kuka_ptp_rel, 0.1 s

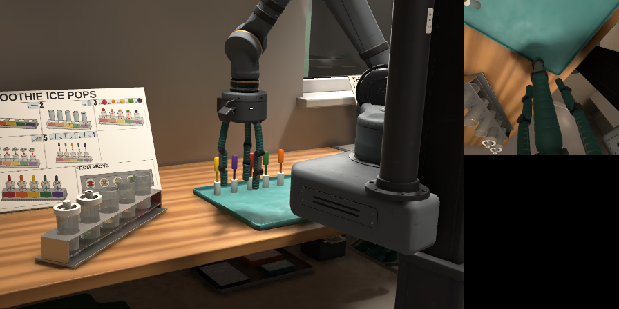R joints 48 -78 21 125 -9 38 45, 420 35 99, 0 1 -100, -42 -91 -1, 67. Torso joints 699. Base. Camera -497 865 445, 73 -64 -23, -65 -76 2

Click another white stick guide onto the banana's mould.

PTP_REL {A1 3.19, A2 0.98, A3 -0.19, A4 2.33, A5 0.69, A6 -2.44, A7 -1.57}
